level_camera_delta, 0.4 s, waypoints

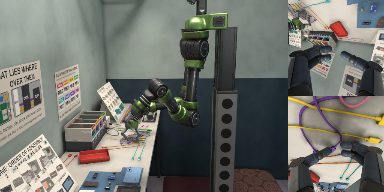R -106 727 1814, -8 97 -21, 99 10 6, 19, tips 0 -19 129, 12 18 131, -12 18 131. L -92 444 1396, -51 68 52, -49 26 -83, 20, tips 0 19 129, 12 -17 130, -12 -17 130. Base. Camera 735, -1 23 97, 100 3 0

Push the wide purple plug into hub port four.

R505462548500500500505t500497500i500502500m500502500 L500500499500500500501t500499500i500500500m500500500 B500500500
